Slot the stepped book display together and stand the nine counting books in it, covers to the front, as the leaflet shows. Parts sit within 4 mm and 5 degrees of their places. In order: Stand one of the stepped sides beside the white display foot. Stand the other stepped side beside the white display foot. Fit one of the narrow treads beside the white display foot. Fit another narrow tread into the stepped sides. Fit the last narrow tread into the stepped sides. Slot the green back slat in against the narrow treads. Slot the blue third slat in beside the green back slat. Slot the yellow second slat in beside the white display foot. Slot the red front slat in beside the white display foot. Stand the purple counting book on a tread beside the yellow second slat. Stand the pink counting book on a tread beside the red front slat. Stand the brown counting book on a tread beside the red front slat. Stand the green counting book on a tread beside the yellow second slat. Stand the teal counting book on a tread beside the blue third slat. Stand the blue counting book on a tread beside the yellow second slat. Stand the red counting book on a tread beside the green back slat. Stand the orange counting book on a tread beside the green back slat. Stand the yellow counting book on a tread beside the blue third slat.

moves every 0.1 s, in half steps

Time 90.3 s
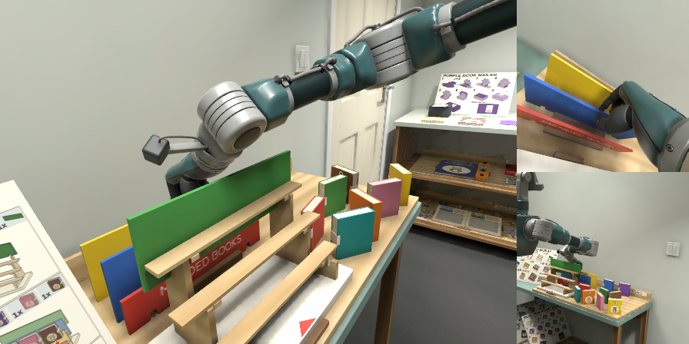C520 R464565361494600505429492570001t515535624i516557626m507544574r490541566l479539559e555500385

R499506497t500504500i501494500
Rt500504500i501494499
R501502498t500501499
Rt501506498i501492497m500500499r500500499l500500499
Rt501511496i501489496m500500497r500500497l500500497
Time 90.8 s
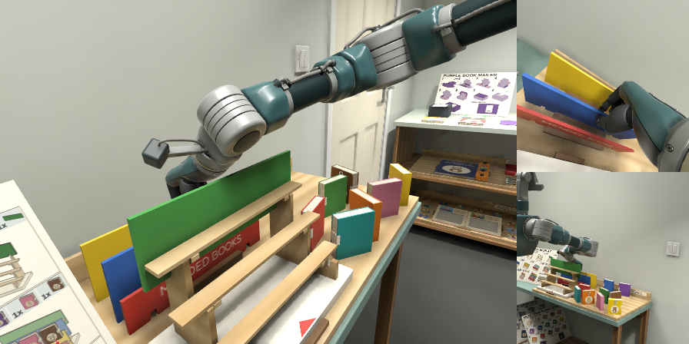C520 R464566362494600505429492570000t515536624i517553626m507544574r490541565l479539559e555501385

Rt501513496i501489496l501500497
Ri502489496m500500497r500500497
R501494496m500500497r500500497l501501498
R501474496m500500497l500500498e498482506
R503448497m500500497r500500497l500500498e497468512
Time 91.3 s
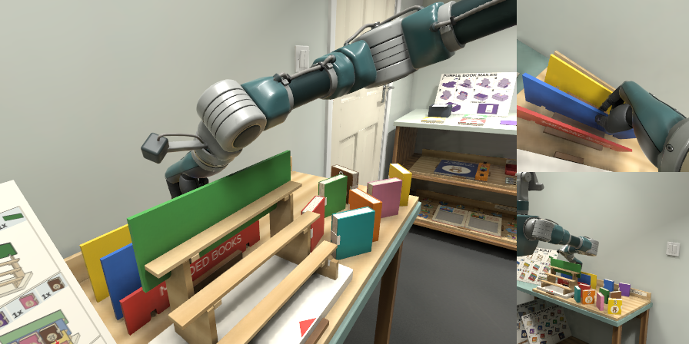C520 R464562362494600505429492570000t515537624i517553626m507544569r490541561l479540555e555499385

R513416488m500500497r500500497l500500498e502456518
R524390477501498498500e506448522
R536378469m500500497r500501497l500501498e505446519
R544378464501498498500e504442517
R548378461m500500497l500501498e505440515
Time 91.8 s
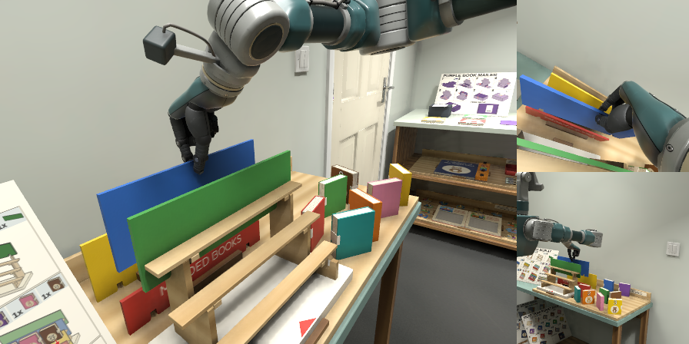C520 R472534355494600505429492569000t515537624i517553626m507544565r490541557l479540552e556486390

R550378460e503440510
R550384460t502512496m500501498r499501499l500501499e500446504
R550396460e497448501
R552426456e499454497
R554464450e496450494
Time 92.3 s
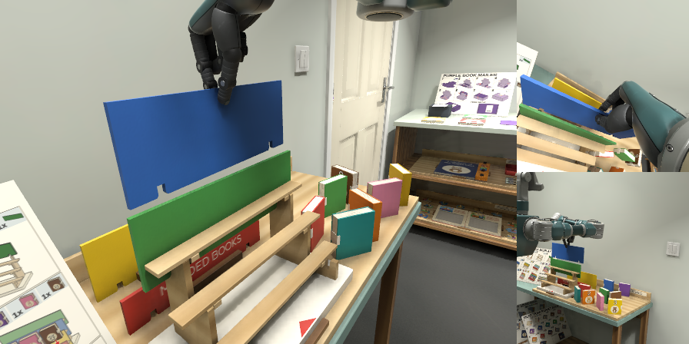C520 R486509345494600505428492569000t515537624i517553626m507545563r490542556l478542551e556472392

R554514446e493454491
R549558446e489470489
R535588460e485496488
R520600476e485530490
R509590488e491542496
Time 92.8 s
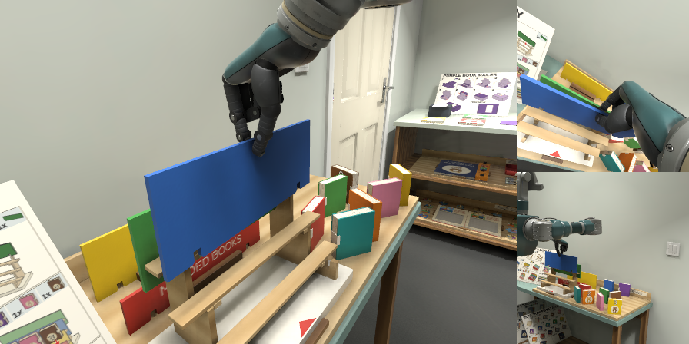C520 R495527336494600505429492569000t515537624i517553626m507545563r490542556l478542551e553468389

R505570493500500500500
R501544496
R501524496
R501510496
hold
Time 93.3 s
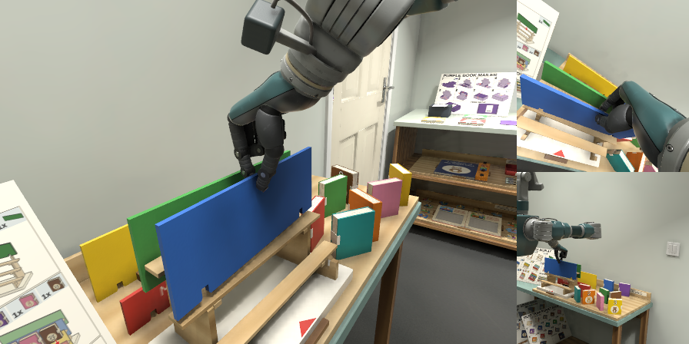C520 R496536336494600506429492570000t515537624i517553626m507545563r490542556l478542551e552475389

hold
R499498497
hold
hold
hold
